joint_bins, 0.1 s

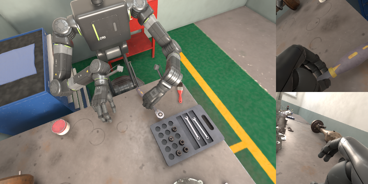R joints 56 27 -52 118 -8 -97 80, 568 -139 220, 63 3 -77, 69 -47 55, 52, tips 15 13 124, 23 80 125, 6 80 125, -10 40 66, -22 39 60. L joints 57 22 -40 80 78 -86 -43, 519 69 79, -4 -4 -100, -12 99 -3, 8, tips 17 -35 124, 23 -59 126, 4 -58 124, -12 -57 121, -27 -53 109. Torso joints 280. Camera 826 -71 773, -49 13 -86, 38 92 -7

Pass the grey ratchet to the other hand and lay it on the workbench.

128 125 126 126 125 128 129 137 128 128 128 128 128 128 128 128 128 128 128 128 128 128 128 129 125 129 126 124 134 136 0 128 128 128 128 128 128 128 128 128 128 128 128 128 128 128 128
